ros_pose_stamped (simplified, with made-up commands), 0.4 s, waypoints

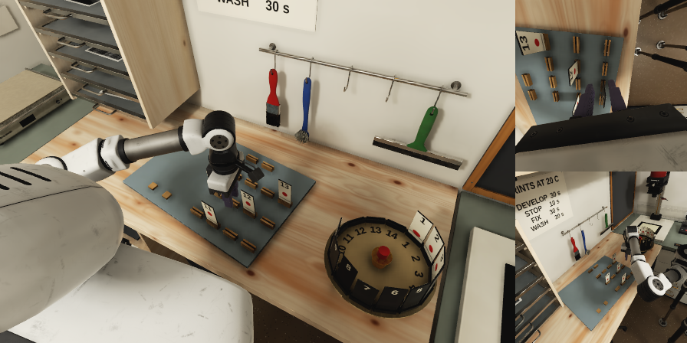R 567 -6 195, 0 0 -100, -100 0 0, 26. Base. Camera 119 -261 844, 63 25 -74, 31 -95 -5
pose: {position: {x: 0.5666, y: -0.0055, z: 0.1946}, orientation: {x: 0.706, y: -0.708, z: -0.001, w: 0.000}}
gripper: {position: 0.0260}
base: {forward: 0.0000, left: 0.0000, turn_left: 0.000}

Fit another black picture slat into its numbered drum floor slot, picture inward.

pose: {position: {x: 0.5777, y: 0.0760, z: 0.1592}, orientation: {x: 0.588, y: -0.809, z: -0.001, w: 0.000}}
base: {forward: -0.0002, left: 0.0000, turn_left: 0.000}
